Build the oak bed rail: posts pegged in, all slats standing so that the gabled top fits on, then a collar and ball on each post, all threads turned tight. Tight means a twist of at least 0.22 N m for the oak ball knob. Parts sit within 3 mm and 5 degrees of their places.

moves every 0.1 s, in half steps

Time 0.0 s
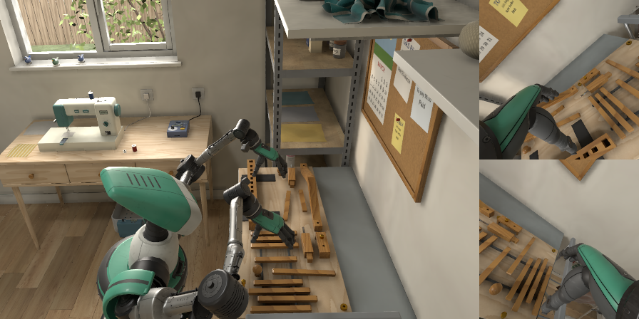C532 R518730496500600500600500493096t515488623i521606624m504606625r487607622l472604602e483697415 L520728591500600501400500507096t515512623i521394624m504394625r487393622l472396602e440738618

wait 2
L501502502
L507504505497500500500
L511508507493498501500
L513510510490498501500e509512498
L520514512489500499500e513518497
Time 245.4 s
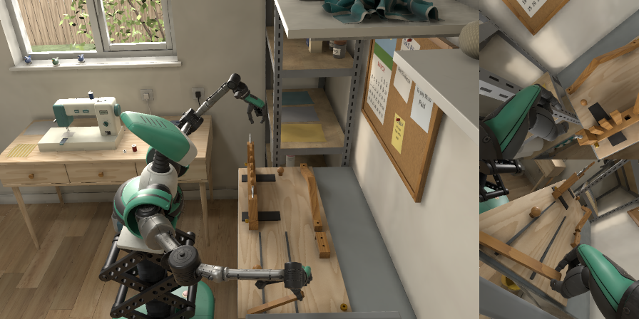C532 R538766477529596499501500600007t515530625i516560626m507544567r490540559l479540553e451734475 L511720694499600499400499501015t515475625i516431625m506457574r490460566l479461560e431729717

R443420498501498489500
R441428498501500483500i501491497m500501498r499501499l500501499
R439438499502500477500
R436446499501500473500
R435452501501500467500m500500499r500501499l500501499
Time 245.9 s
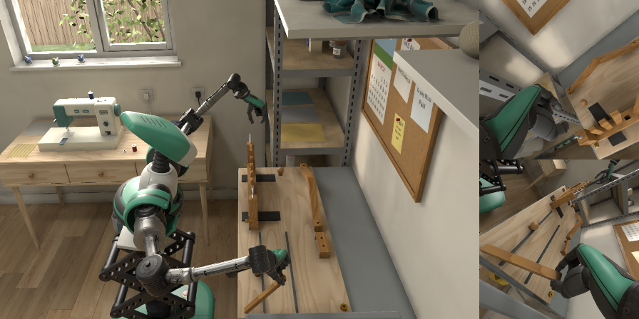C532 R522749477548588499501501600008t515530625i516560626m507545564r490541557l478541552e430733465 L511720694499600499400499501015t515475625i516431625m506457574r490460566l479461560e431729717

R435456501500500463500
R437458504502500462500
R440458507501498465500e405520497
R449458517501498467500e422522504
R463462524502498472500e441520505
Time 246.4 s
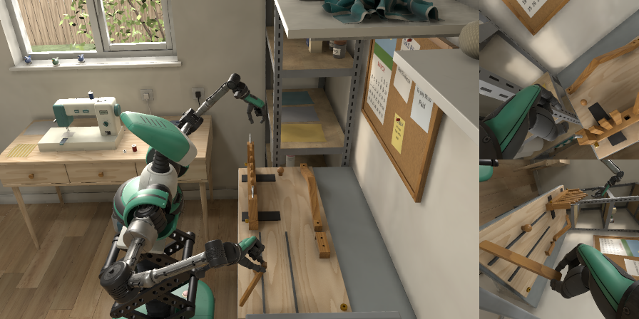C532 R508737480574567499501501600008t515530625i516560626m507545564r490542557l478542551e404738464 L511720694500600499400500501015t515475625i516431625m506457574r490460566l479461560e431729717

R479476518501500483500
hold
hold
hold
hold
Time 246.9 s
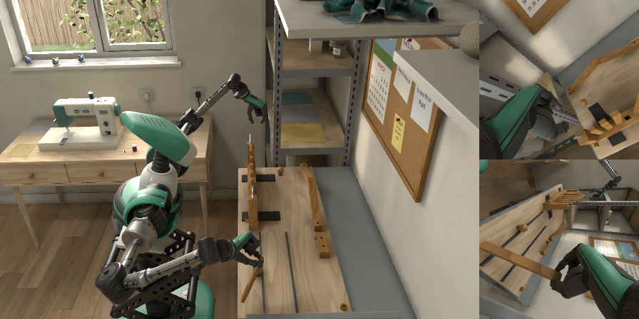C532 R506735481577564499501500600008t515530625i516560626m507545564r490542557l478542551e399739464 L511720694499600499400499501015t515475625i516431625m506457574r490460566l479461560e431729718

hold
R498484525500500494500
R499470554500500487500
R507466576500500487500
R519468589501498489500
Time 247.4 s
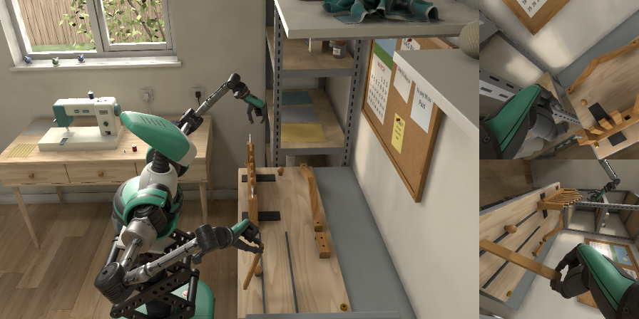C532 R507729494581558499501500600008t515530625i516560626m507545564r490542557l478542551e399739464 L511720694500600499400500501015t515475625i516431625m506457574r490460566l479461560e431729717

R528472597501498492500
R533476600500500494500
R533478603500500494500
R527480606500500494500
R523484607500500494500
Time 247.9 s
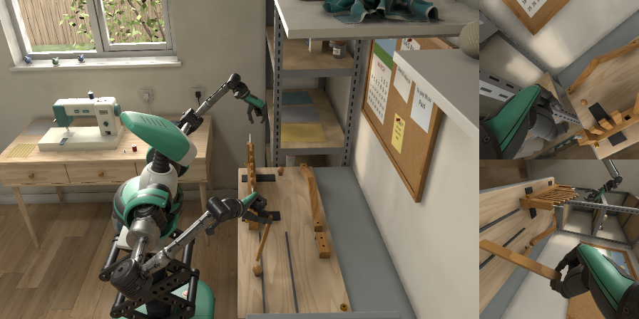C532 R516723521584554499501500600008t515530625i516560626m507545564r490542557l478542551e412735463 L511720694500600499400500501015t515475625i516431625m506457574r490460566l479461560e431729717

R518488608500500494500
R513492607500500494500
R509496608500498494500
R507498610500498494500
R505500611502500493500e575474526 Le499500498
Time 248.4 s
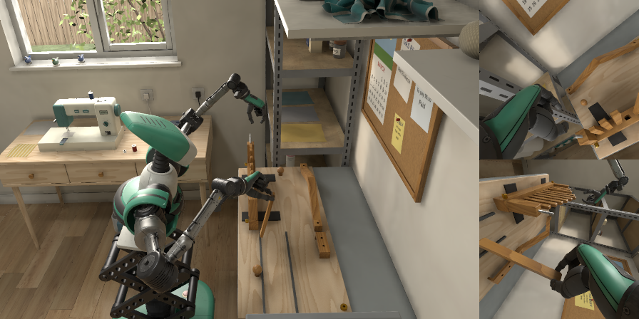C532 R520722550587550499500500600008t515530625i516560626m507545564r490542557l478542551e431730466 L511720694500600499400500501015t515475625i516431625m506457574r490460566l479461560e431729717

R505500611502500493500e577468534
R503498611500500494500e582468540
R504500612500500494500e587472549
R505500611500500494500e585468562
R504500610500500494500e580468569
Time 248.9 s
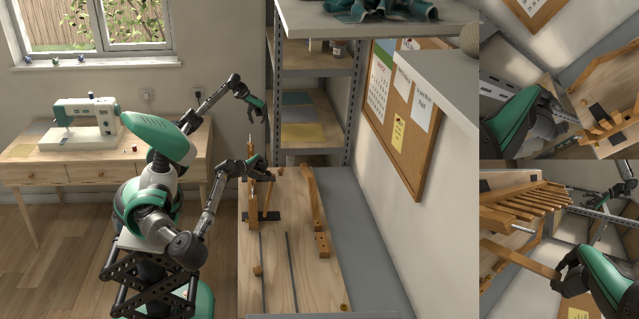C532 R521722580589546500500500600008t515530625i516560626m507545564r490542557l478542551e454722478 L511720694500600499400500501015t515475625i516431625m506457574r490460566l479461560e431729717

R504500610e574468574
R504500610500500494500
R501502609500500494500
R497502610500498494500
R496504609500498494500
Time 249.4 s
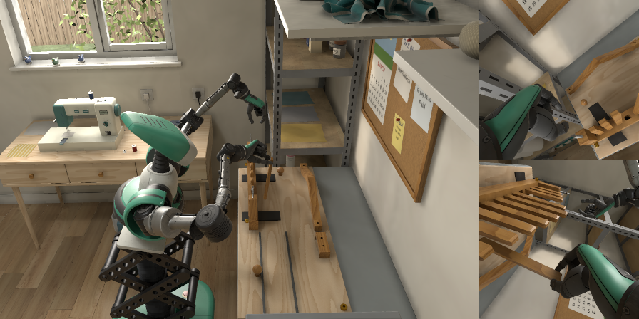C532 R522722610591542500500500600008t515530625i516560626m507545564r490542557l478542551e472715501 L511720694500600499400500501015t515475625i516431625m506457574r490460566l479461560e431729717

R490506608500500494500e538480599
R484506608500500494500e528478600
R477506606500500494500
R475508606500500494500
R474508601500500494500
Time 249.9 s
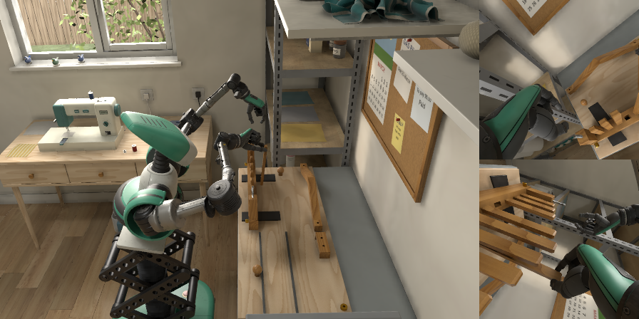C532 R517724639592538500500500600008t515530625i516560626m507545564r490542557l478542551e480711529 L511720694500600499400500501015t515475625i516431625m506457574r490460566l479461560e431729717

R471510593
R467510578500500497500e488482579
R462510564499500496500e476464565
R461510547e479472549
R461510531e487488534
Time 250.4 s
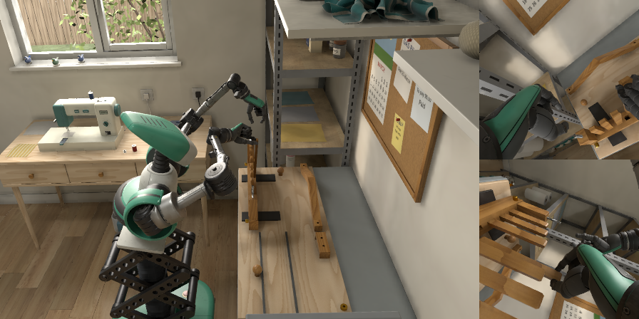C532 R508727657593536500500501600008t515530625i516560626m507545564r490542557l478542551e476705550 L511720695500600499400500501015t515475625i516431625m506457574r490460566l479461560e431729717

R466508516502500499500e490490519
R471506506e489484509
R482504500e488480502
R487500500e490482501
Re496494501
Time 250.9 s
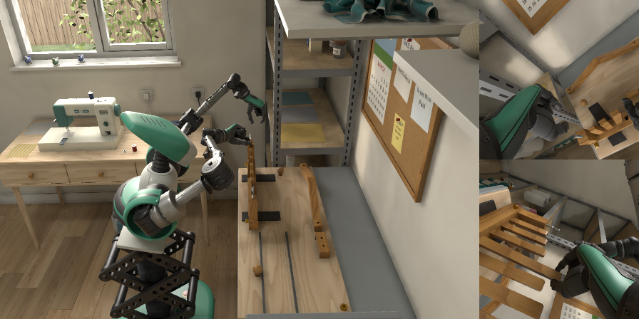C532 R502728659594535500500500600008t515530625i516560626m507545564r490542557l478542551e474702553 L511720694500600499400500501015t515475625i516431625m506457574r490460566l479461560e431729717

hold
hold
hold
hold
R500500500
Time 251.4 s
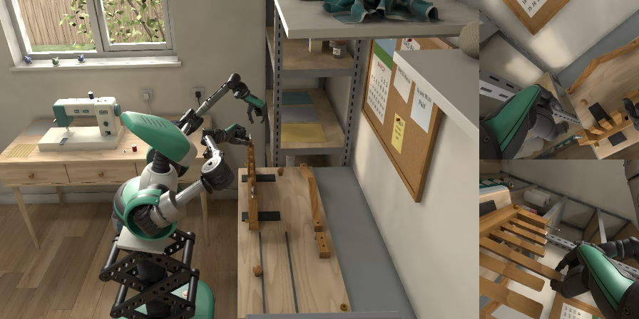C532 R502728659594535500500500600008t515530625i516560626m507545564r490542557l478542551e473701553 L511720694500600499400500501015t515475625i516431625m506457574r490460566l479461560e431729717

R503502500500498500500
R507504502
R511504504500498500500
R512504505500498500500
R511504504500496500500
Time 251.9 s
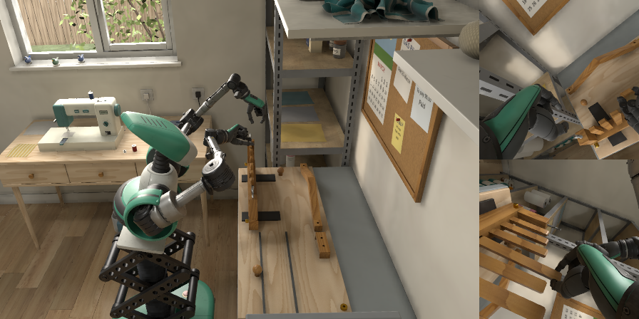C532 R505729660594535502498500600008t515530625i516560626m507545564r490542557l478542551e474703553 L511720694500600499400500501015t515475625i516431625m506457574r490460566l479461560e431729717

R507504502
R504502502
hold
R500500500
hold
hold
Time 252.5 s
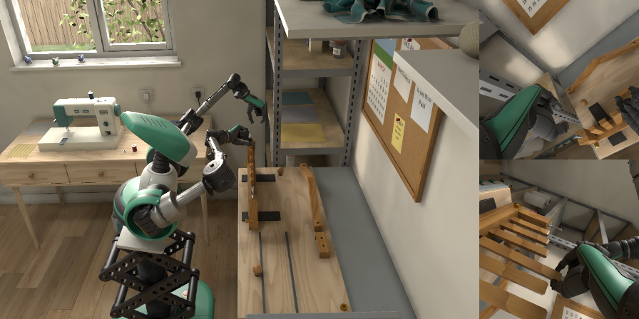C532 R506730660594535503497500600008t515530625i516560626m507545564r490542557l478542551e475703552 L511720695500600499400500501015t515475625i516431625m506457574r490460566l479461560e431729717

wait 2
R500500500
R501502502
R501504502
R500506500
R497508500500500497500
